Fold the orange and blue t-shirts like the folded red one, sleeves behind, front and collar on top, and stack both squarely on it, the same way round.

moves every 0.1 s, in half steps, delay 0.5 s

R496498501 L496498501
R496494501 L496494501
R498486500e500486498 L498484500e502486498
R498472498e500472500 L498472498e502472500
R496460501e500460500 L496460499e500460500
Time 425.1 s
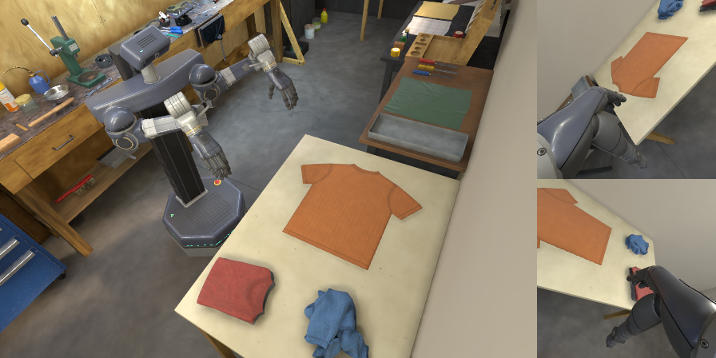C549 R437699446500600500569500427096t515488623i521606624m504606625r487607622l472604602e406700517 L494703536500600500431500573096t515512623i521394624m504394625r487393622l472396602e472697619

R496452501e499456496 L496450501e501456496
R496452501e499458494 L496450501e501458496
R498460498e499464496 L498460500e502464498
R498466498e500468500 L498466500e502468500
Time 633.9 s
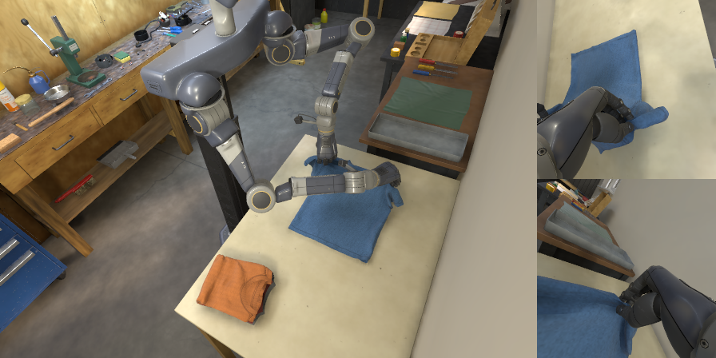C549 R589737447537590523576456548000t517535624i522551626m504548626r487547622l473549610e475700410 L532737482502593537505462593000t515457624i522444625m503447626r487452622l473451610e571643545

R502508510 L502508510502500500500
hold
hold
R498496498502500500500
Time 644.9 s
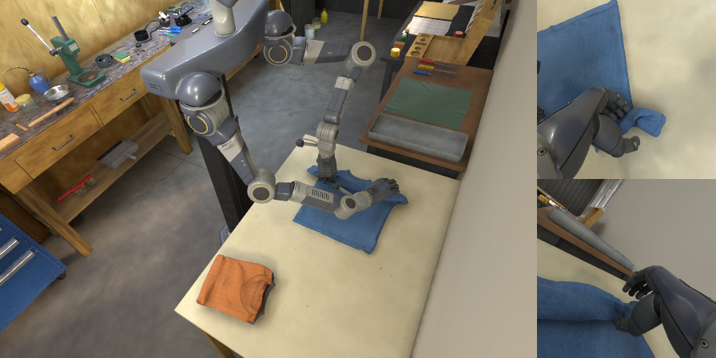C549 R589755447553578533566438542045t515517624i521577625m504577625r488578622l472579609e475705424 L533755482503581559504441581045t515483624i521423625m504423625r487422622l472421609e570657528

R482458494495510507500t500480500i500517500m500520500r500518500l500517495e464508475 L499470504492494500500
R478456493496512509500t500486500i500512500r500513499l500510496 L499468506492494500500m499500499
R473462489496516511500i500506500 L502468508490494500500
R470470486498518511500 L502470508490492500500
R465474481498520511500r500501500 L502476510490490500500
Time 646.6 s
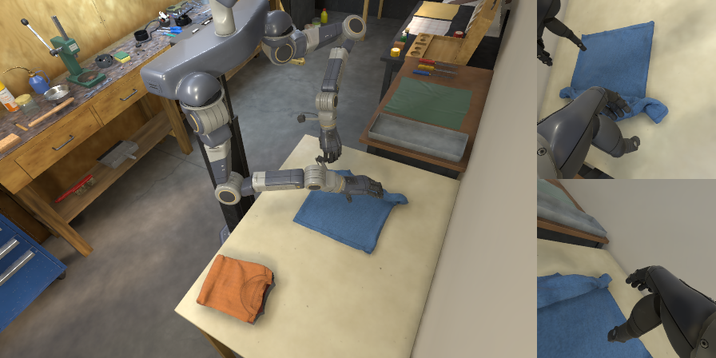C549 R563736430536593504593464505090t515494624i521599625m504599625r488600621l472600605e446715432 L536738491494594535481465592045t515483624i521423625m504423625r487422622l472421609e566647560

R462508476503524514500 L507494523489488496500
R462512477505524511500 L507494523489488496500
R467512479503522512500 L507496523491488496500
R469514480503520512500 L505496521491490496500
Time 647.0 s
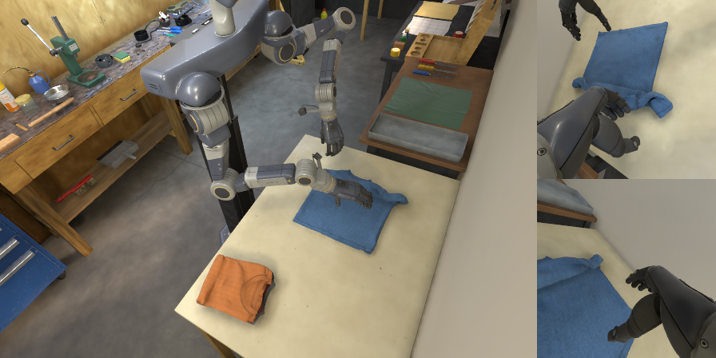C549 R552736423525597498596475486090t515494624i521599625m504599625r488600621l472600605e441715437 L539736497492596525471474592045t515483624i521423625m504423625r487422622l472421609e558645574

R472516484502518510500 L504496518491492496500
R474516485502518510500 L504498518493492495500
R477514487502516510500 L503498516493492495500
R479514488502514508500 L505498513493492497500
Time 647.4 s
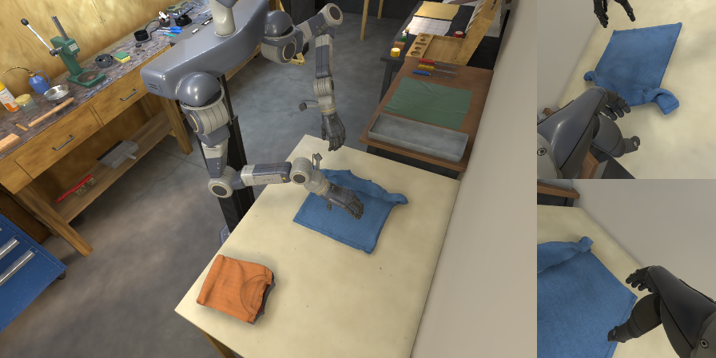C549 R544738417515599497593485468090t515494624i521599625m504599625r488600621l472600605e439715441 L541735502493598516462483591045t515483624i521423625m504423625r487422622l472421609e548645586

R481514490501512506500 L503498512495494497500
R490508494501508504500 L500500508498496498500
R496502499
hold
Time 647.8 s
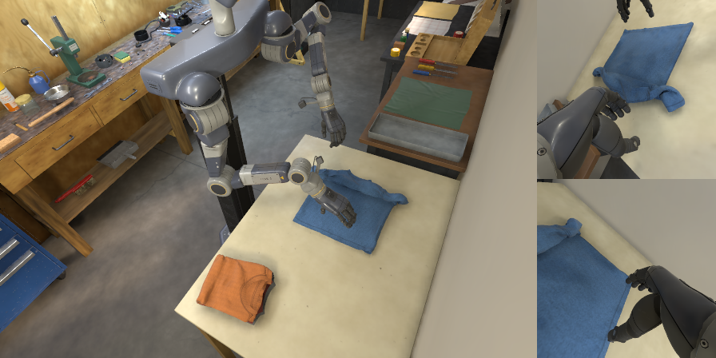C549 R538742414507600497589493454090t515494624i521599625m504599625r488600621l472600605e438715442 L542735506495599509456490589045t515483624i521423625m504423625r487422622l472421609e537645594

hold
hold
hold
R498500498
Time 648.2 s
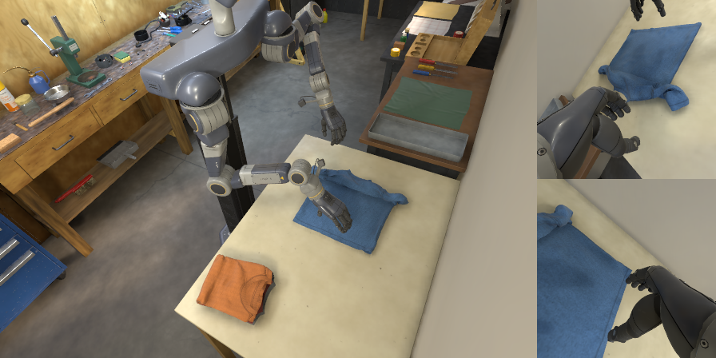C549 R535744412503600498585497448090t515494624i521599625m504599625r488600621l472600605e438715442 L543734508496600506452493587045t515483624i521423625m504423625r487422622l472421609e531645598

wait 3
R498502500 L507500494500498498500t500509500i500491500m500491500r500491500l500491500
R498506500 L516500488500494498500t500517500i500483500m500483500r500483500l501486499
R500508502502500502500 L521500483498492498500t500520500i500482500m500480500r500482500l500485497
R500508502 L523502483498492498500i500487500r500487500
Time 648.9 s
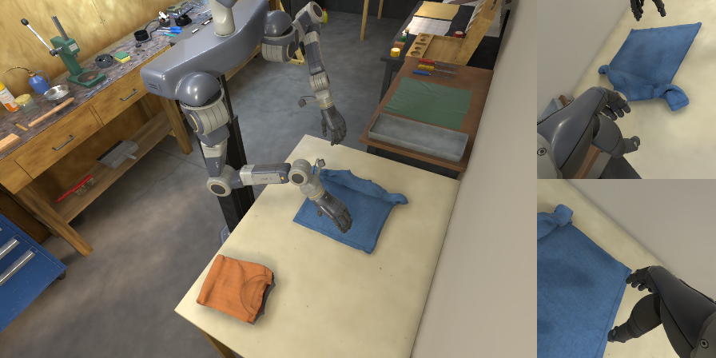C549 R535744412503600498585497448090t515494624i521599625m504599625r488600621l472600605e438715442 L543735508496600506452493587045t515483624i521423625m504423625r487422622l472421609e531645598

R500508502 L524504480500492498500l500493497
R500508502500498502500 L526504478500492498500e523522483
R500508502 L528506478498490498500e521522483
R498510500502500502500 L530508477498490498500e515530484
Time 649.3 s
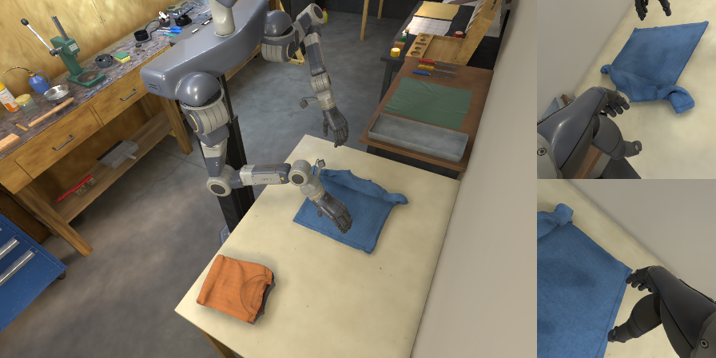C549 R535745412502600498585497448090t515494624i521599625m504599625r488600621l472600605e438715442 L546735506497600505449494586068t515494624i521411625m504411625r487410622l473410609e531647597

R498512500 L527510474498490498500e513538483
R498510500 L527510474497488497500e510540481
R498510502 L527510474497488497500e509540477
R498512502 L527510472500488498500
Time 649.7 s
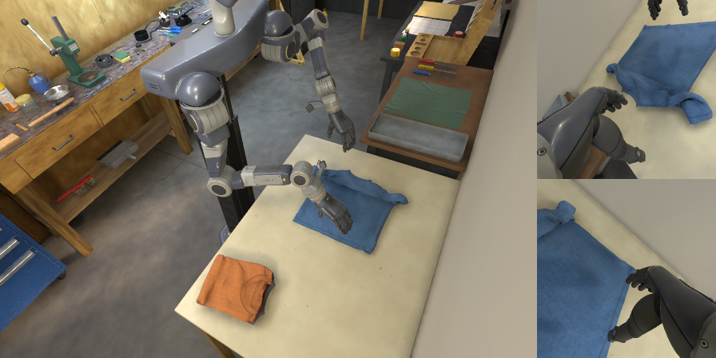C549 R536747413501600499586499448090t515494624i521599625m504599625r488600621l472600605e438715441 L552736502498600504444495583088t515505624i521402625m504402625r487401622l473401605e535652595

R498514500 L526514468500490498500
R498514500 L525516464498490498500
R498512498 L524516462498490498500
R498512500 L523518462500490498500
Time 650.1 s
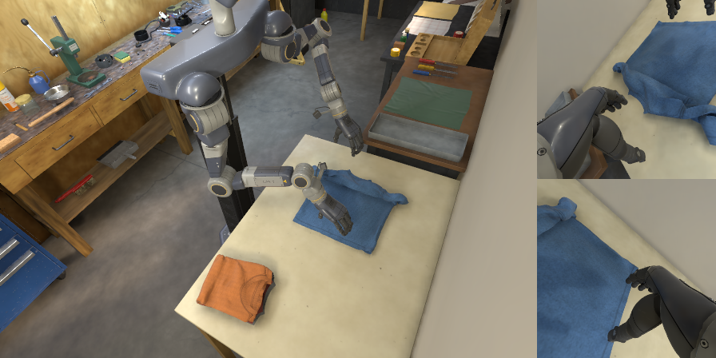C549 R536750413500600500586500448090t515494624i521599625m504599625r488600621l472600605e438715441 L559738496499600502437498578088t515505624i521402625m504402625r487401622l473401605e538660591

R498512500 L518522461500490498500
R498510500 L517524464500490498500
R498510500 L514524470500490498500
R498512500 L509524477500490498500
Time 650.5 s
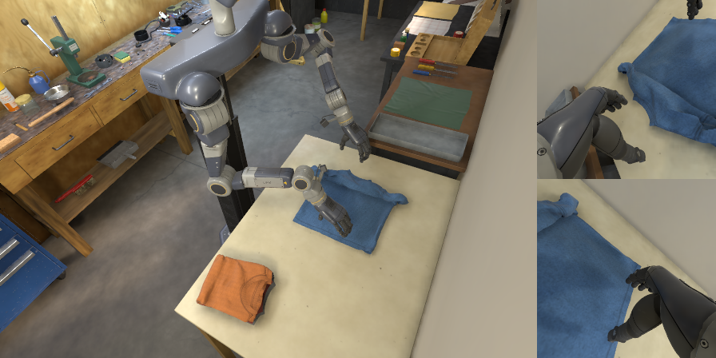C549 R536753413500600500586500448090t515494624i521599625m504599625r488600621l472600605e438715442 L565742489499600501431499572088t515505624i521402625m504402625r487401622l473401605e541668585

R498510500 L504524483500492498500
R498508500 L501524487
R498508500 L500526492498498498500
R498508500 L501528494
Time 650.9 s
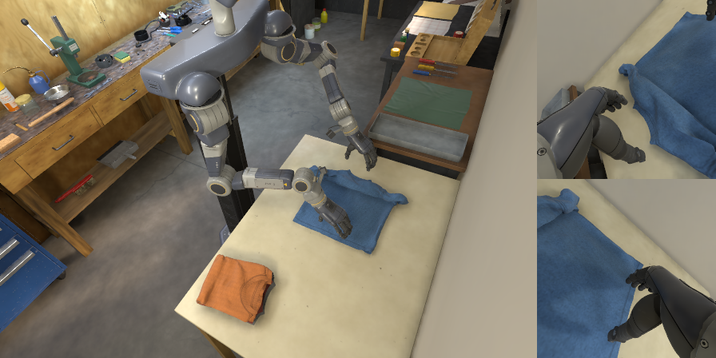C549 R536755413500600500586500448090t515494624i521599625m504599625r488600621l472600605e437715442 L570747481500600501425499567088t515505624i521402625m504401625r487401622l473401605e544678576

R498508500 L500528498500498500500e498512490
R498506500 L498524498e500510490
L498512498e497506495
L498502500e499502496
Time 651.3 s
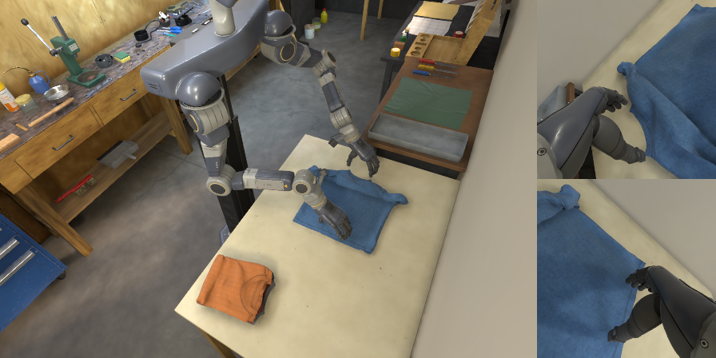C549 R536758413500600500586500448090t515494624i521599625m504599625r488600621l472600605e437715443 L572753477500600500422500563088t515505624i521402625m504401625r487401622l473401605e543684571

Le502500498
hold
hold
hold
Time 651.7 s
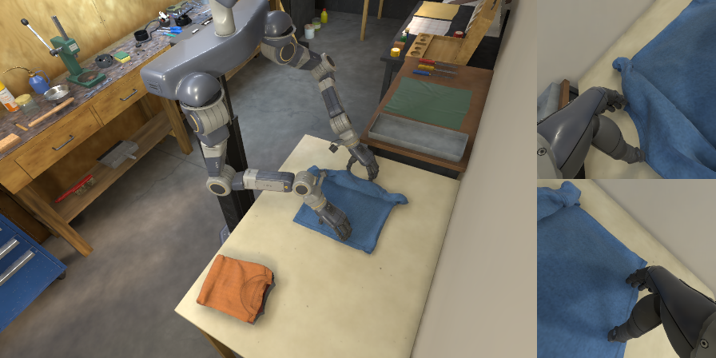C549 R537759413500600500586500448090t515494624i521599625m504599625r488600621l472600605e437715443 L572759476500600500422500562088t515505624i521402625m504401625r487401622l473401605e542687569

hold
L500496500
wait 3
R498500500 L498500498
R498502500
R498504500 L498502500
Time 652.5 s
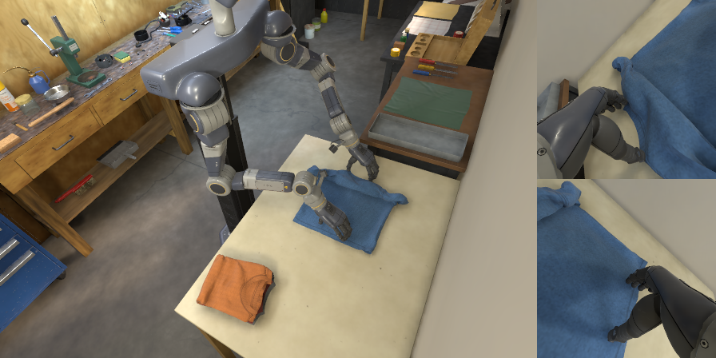C549 R537759414500600500586500448090t515494624i521599625m504599625r488600621l472600605e437715443 L572759476500600500422500562088t515505624i521402625m504401625r487401622l473401605e541687569

R496504501
R496504501
R498506498
L498500500
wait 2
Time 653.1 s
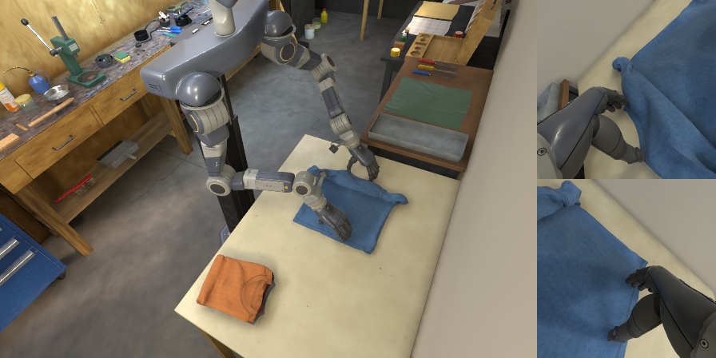C549 R537760414500600500586500448090t515494624i521599625m504599625r488600621l472600605e437715443 L572759476500600500422500562088t515505624i521402625m504401625r487401622l473401605e541687569

hold
R495502497 L498500498
R492504490
R488504484m499500500 L498500500
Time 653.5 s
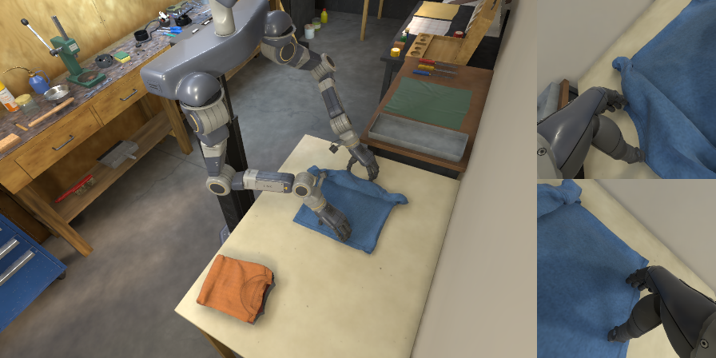C549 R536761414500600500586500448090t515494624i521599625m504599625r488600621l472600605e437715443 L572759476500600500422500562088t515505624i521402625m504401625r487401622l473401605e541687569

R485504479 L498500500
R482506473 L498502498
R480504474
R480504472
R480506472 L498500500
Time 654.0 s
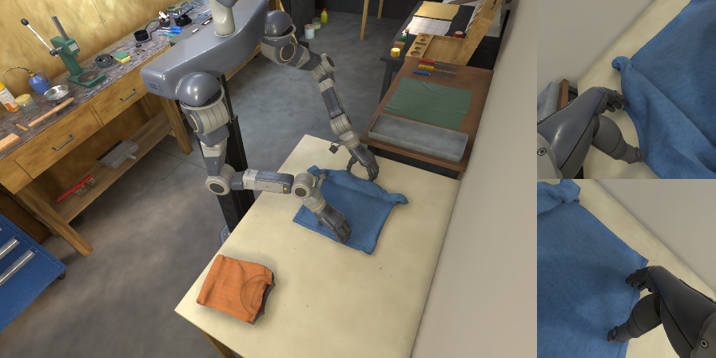C549 R536761412501600500586499448090t515494624i521599625m505600625r488600621l472600605e437715444 L572759476500600500422500562088t515505624i521402625m504401625r487401622l473401605e541688569

R480506472
R480506474m499499501 L498500500
R482506475 L498502498
R483506479
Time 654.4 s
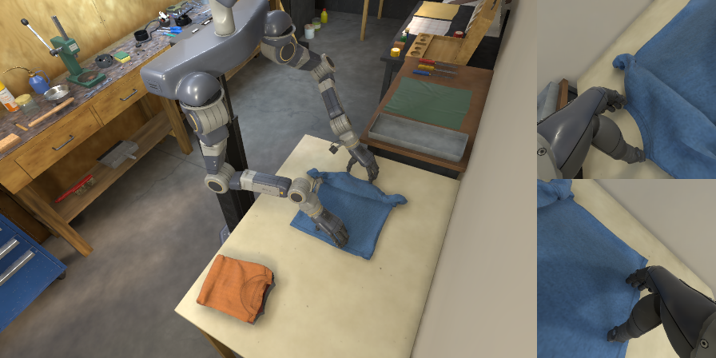C549 R533761407501600500586499448091t515494624i521599625m504600625r488600621l472600605e436715445 L572760476500600500422500562088t515505624i521402625m504401625r487401622l473401605e541688569

R486506485
Rt499501501m499498501
hold
Rt498501500
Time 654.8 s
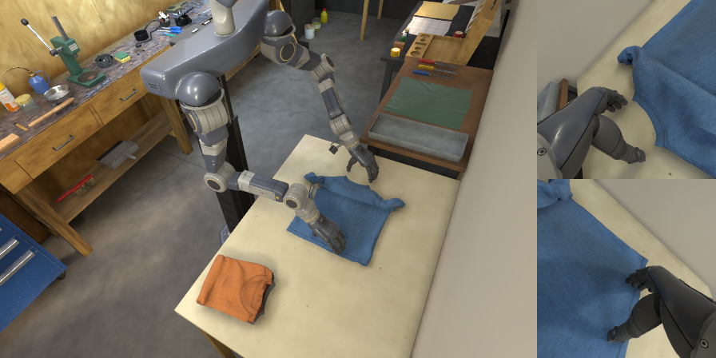C549 R529761401501600500586499448091t516494624i521599625m504600625r488600621l472600605e435715447 L572760476500600500422501562088t515505624i521402625m504401625r487401622l473401605e541688569

Rt499500500i500499500m500499500r500498500l500498501
Rt499505501i500496501r500494500l501496502
Rt500510502i500494501m500497500
Rt500512502i500494501l500497501
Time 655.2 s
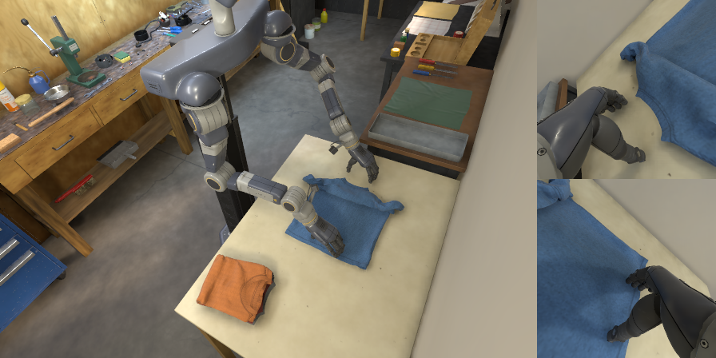C549 R528761399501600500586499448091t515494625i521599625m504600626r488600621l472600605e435715447 L572760476500600500422500562088t515505624i521402625m504401625r487401622l473401605e541688568

hold
Rt500507501r500499500
Rt500502500i500499500
Rt500501500i500501500
Rt500499500r500499500l500499501
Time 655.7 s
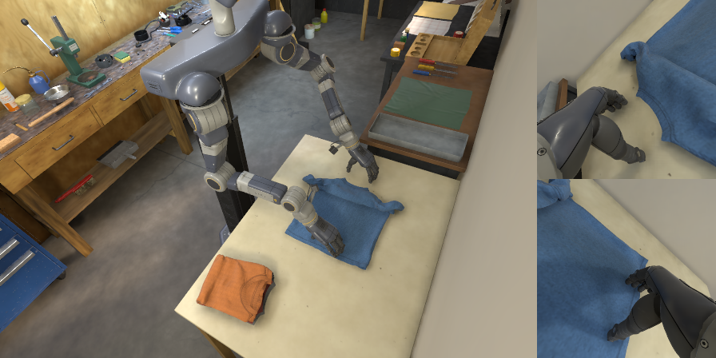C549 R528761399501600500586499448088t515495625i521596626m504600625r488595621l472596607e435715447 L572760476500600500422500562088t515505624i521402625m504401625r487401622l473401605e541688568

Rt500499500i500502500
Rt500498499m500501500
hold
Rt500497499i500501499
hold
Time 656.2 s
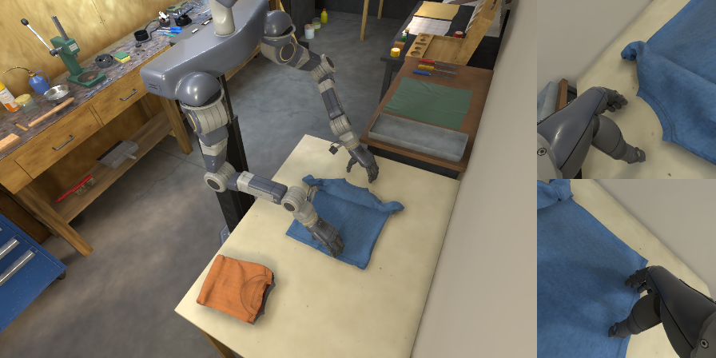C549 R528761399501600500586500448081t515499626i521593626m504597625r488593621l472595607e436715447 L572760476500600500422500562088t515505624i521402625m504401625r487401622l473401605e541688568

Rt500499500r500499500
Rm500499500l500499500
hold
Rr500499500
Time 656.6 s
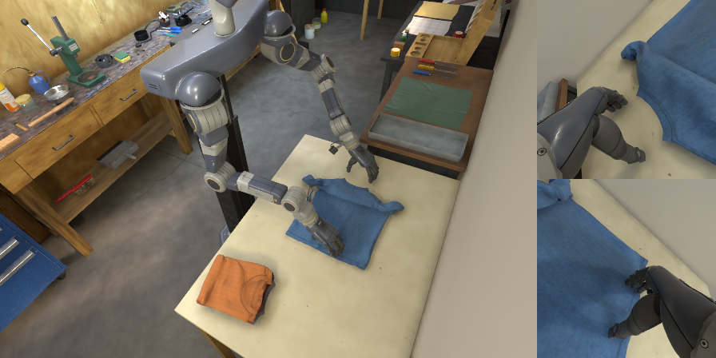C549 R528761399501600500586499448083t515498625i521595626m504598625r488593621l472594608e436715447 L572760476500600500422500562088t515505624i521402625m504401625r487401622l473401605e541688568

hold
hold
hold
hold
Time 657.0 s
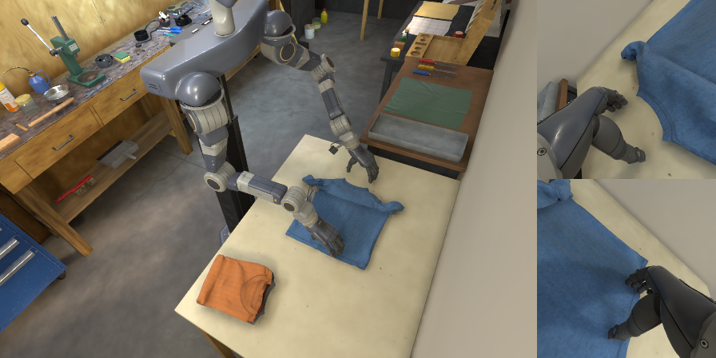C549 R528761399501600500586499448085t515497625i521595625m504598625r488592621l472593608e436715447 L572760476500600500422500562088t515505624i521402625m504401625r487401622l473401605e541688568

L495492495500498498500
L492484490
L488482484500496500500
L486484481
L482492475500496500500
L481498471500496500500
L481500469500496500500
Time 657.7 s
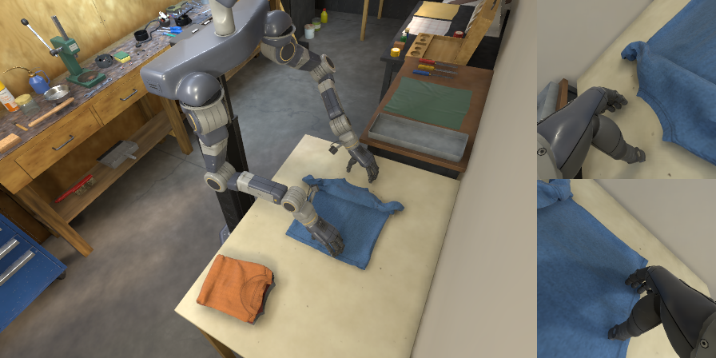C549 R528761399501600500586499448085t515497625i521595625m504597625r488591621l472593608e436715447 L572760476501600500421501562088t515505624i521402625m504401625r487401622l473401605e541689568

L481500471
L485502479502498500500
L488508484
L492516490
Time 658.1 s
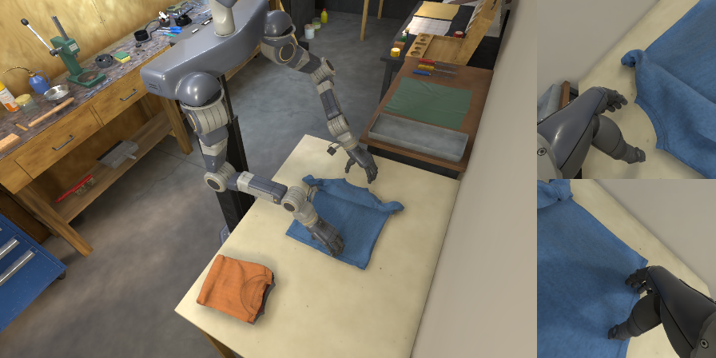C549 R528761399501600500586499448085t515497625i521595625m504598625r488591621l472593608e436715447 L569757472501600499420501560088t515505624i521402625m504401625r487401622l473401605e540691565

L495518495e499504494
L498512498e502500498
hold
hold
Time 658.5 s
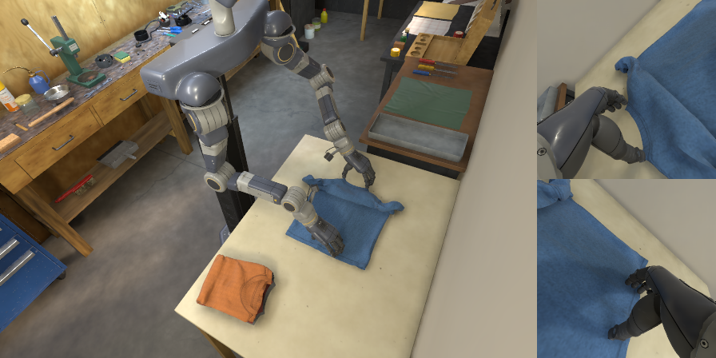C549 R528761399501600500586499448085t515497625i521595625m504597625r488591621l472593608e436715447 L566757466501600500418500558088t515505624i521402625m504401625r487401622l473401605e540695559

hold
hold
hold
L498500500
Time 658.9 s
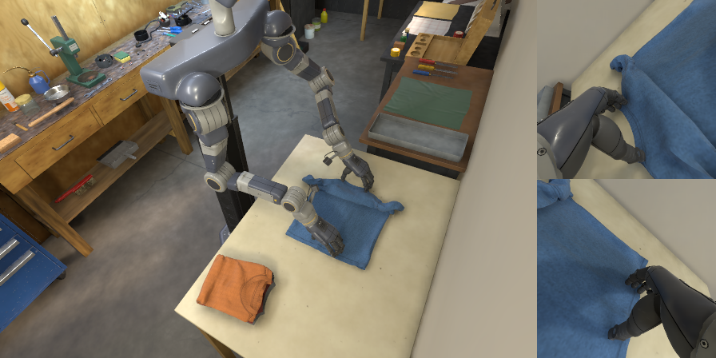C549 R528761399501600500586499448085t515497625i521595625m504597625r488591621l472593608e436715447 L565760464501600500418500558088t515505624i521402625m504401625r487401622l473401605e539696558

L498502500
L498504500
L498506500
hold
L498504500500498500500
hold
Lm501500501
Lt500500501i499501500
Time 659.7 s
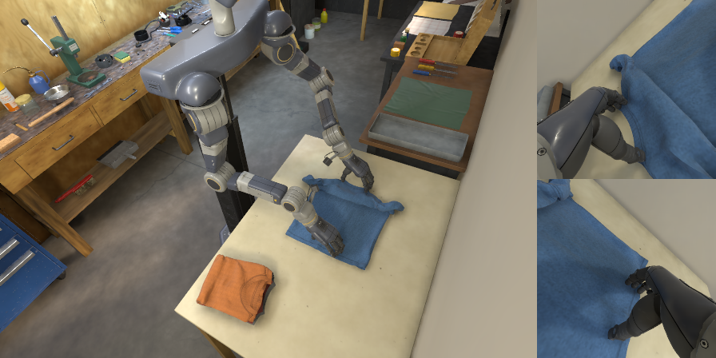C549 R528761399501600500586499448085t515497625i521595625m504597625r488591621l472593608e436715447 L565761464501600500418500558088t515505624i521401625m504401625r487401622l473401605e539696558

hold
hold
Lt500501500
Lt500497501i500502501m500501500r500506499l500505502
Lt500491501i500505501m500502500
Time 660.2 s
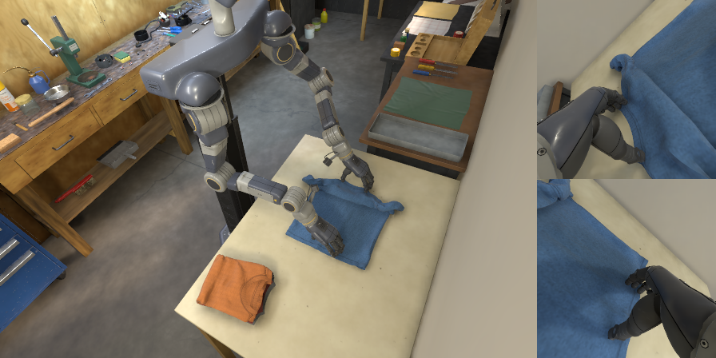C549 R528761399501600500586499448085t515497625i521595625m504598625r488591621l472593608e436715447 L565761464501600500418501557088t515505624i521401625m504401625r487401622l473401605e539697557

Lt501484502i500509501m500504500
Lt501479502i500511501m500506500r500501500
L501506504r500501500
L506504511t501491500i500503500m500502500r500502500l500501501
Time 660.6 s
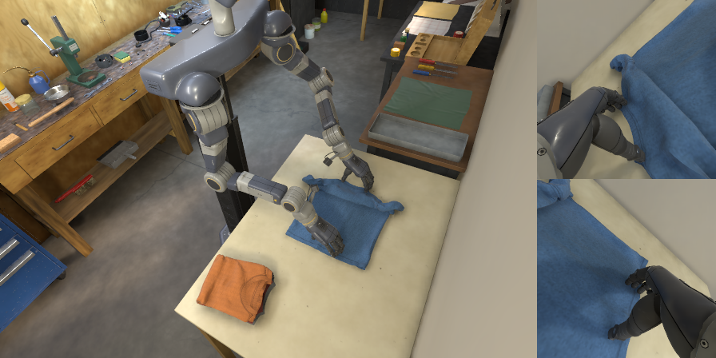C549 R528761399501600500586499448085t515497625i521595625m504598625r488591621l472593608e436715447 L565761464501600500418500557088t515505625i521402625m504402626r487401622l473401605e539697557

L512504518t501499499i500499499r500503500l500502501
L513504522t500505499i500497499m500499500
L514504526500502498500t499506499m499500500r500503500l500503501
L514502528m500501500r500503500l500503501
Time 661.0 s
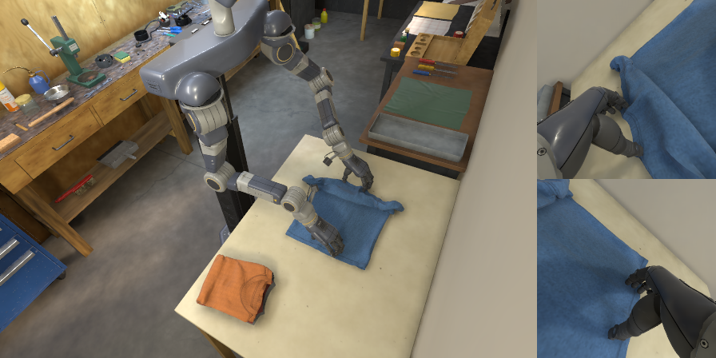C549 R528761399501600500586499448085t515497625i521596625m504598625r488591621l472593608e436715447 L565761464500600500418500557071t514495627i521411627m504406626r487407621l473406607e539697557

L514502528t498504499m500501500
L514502528t498503499i500499500
L514502526t499503499r500501500l500501500
L514502526r500502500l500501500
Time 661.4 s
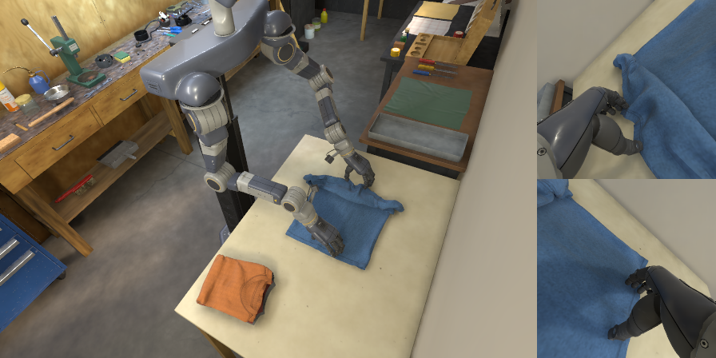C549 R528761399501600500586499448085t515497625i521595625m504597625r488591621l472593608e436715447 L567761468500600500418500557068t517492626i521411626m504407626r487410621l473408608e539695560

L513502522t499501500l500501500
L510504518
L507504513
L502504508500500500500
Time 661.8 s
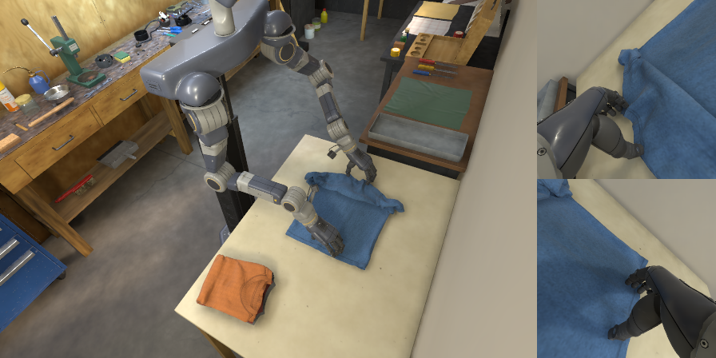C549 R528761399501600500586499448085t515497625i521595625m504597625r488591621l472593608e436715447 L570761473501600500418500558073t516497625i521410626m504408626r488412621l473410609e539692565

hold
Lt499500500
hold
L501504504
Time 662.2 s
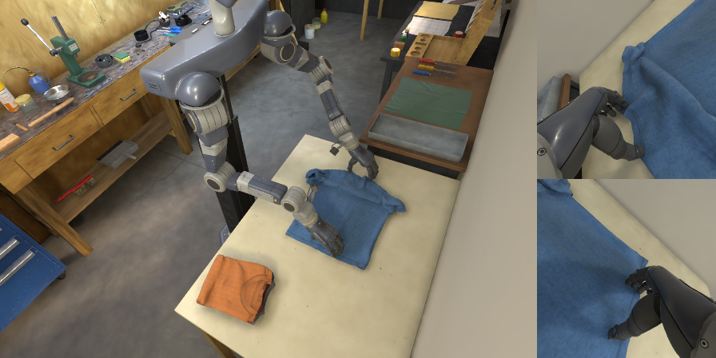C549 R528761399501600500586499448085t515497625i521595625m504598625r488591621l472593608e436715447 L573761478501600500418501558075t516499625i521410626m504408626r488414621l473412609e539690568

L504504509
L510504516
L511504522
L511504524
L511504522
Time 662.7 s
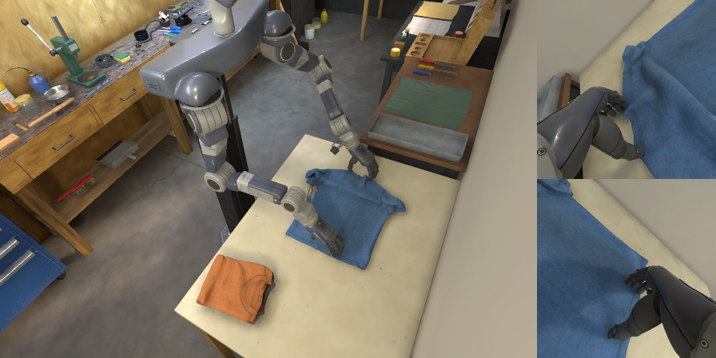C549 R528761399501600500586499448085t515497625i521595625m504598625r488591621l472593608e436715447 L573761478500600500418501558075t516498625i521409626m504408626r488414621l473412609e539690569

L511504520
L510504518
L507504513
L504504507
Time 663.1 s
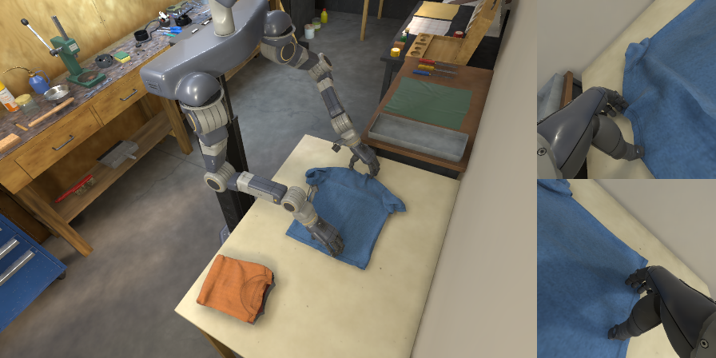C549 R528761399501600500586499448085t515497625i521595625m504598625r488591621l472593608e436715447 L575761482500600500418501558075t516499625i521409626m504408626r488414621l473412609e539688571

hold
L501504504
hold
hold
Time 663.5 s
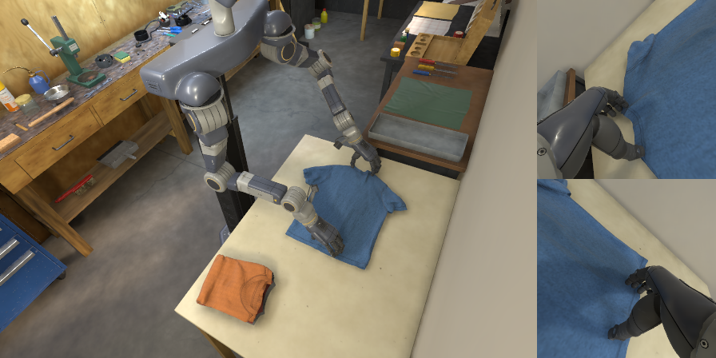C549 R528761399501600500586499448085t515497625i521595625m504598625r488591621l472593608e436715447 L577761485500600499418501558075t517499625i521409626m504408626r488414621l473412609e539686574

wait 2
R496492501498500500500 L501488504
R496478501 L499470504
R498462502 L496454501500500498500
R498454502t500498499i500504500m500502500r500508500l500505498 L493446497500498498500t500506500i500492500m500494500r500488500l500490496
R498452500 L489444496500498498500
R498468498m500502500r500507500 L489464496r500490500
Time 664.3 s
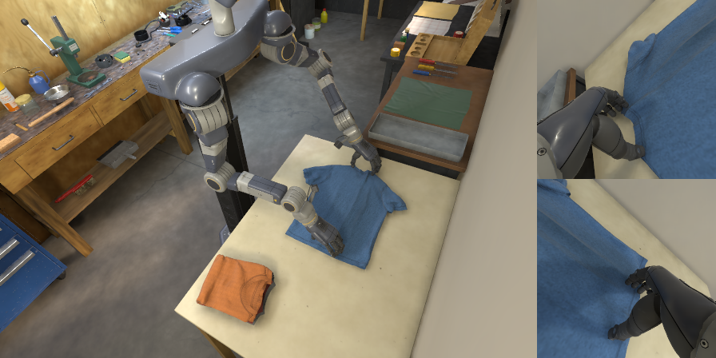C549 R528761399501600500586499448085t515497625i521595625m504598625r488591621l472593608e436715447 L578761485500600500418500558075t517499625i521409626m504408626r488414621l473412609e539685574

Rt500499500l500502499 Lr500496500
L498500498
R498498500t500503500i500498500m500498500r500498500l500495502 L498498500t500499500m500501500r500502500l500505502
R498470500t500512500i500489500m500490500r500490500l500485504 L484468493500498500500t500491500i500509500m500509500r500511500l500516504
